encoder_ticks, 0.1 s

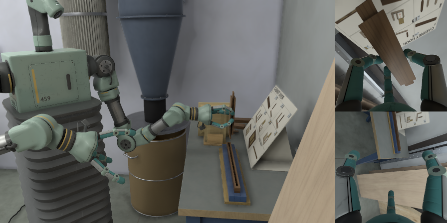R joints 62 35 -68 113 -117 51 -142, 491 47 220, 21 83 -51, 89 6 45, 142, tips 0 -82 147, 71 41 147, -71 41 147. L joints 5 10 42 117 -1 -50 -60, 424 639 200, 61 79 -7, -79 61 -4, 44, tips 0 40 147, 15 -19 143, -15 -20 142. Torso joints 364. Base. Camera 1173 -295 600, -75 58 -31, 62 79 -2
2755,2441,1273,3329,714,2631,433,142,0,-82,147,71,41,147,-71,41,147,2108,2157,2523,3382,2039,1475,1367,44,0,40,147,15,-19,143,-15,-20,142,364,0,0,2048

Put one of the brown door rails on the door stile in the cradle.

2755,2440,1273,3328,715,2631,431,142,0,-82,147,71,41,147,-71,41,147,2065,2154,2525,3360,2019,1556,1364,29,0,30,145,14,-14,142,-13,-14,141,364,0,0,2048
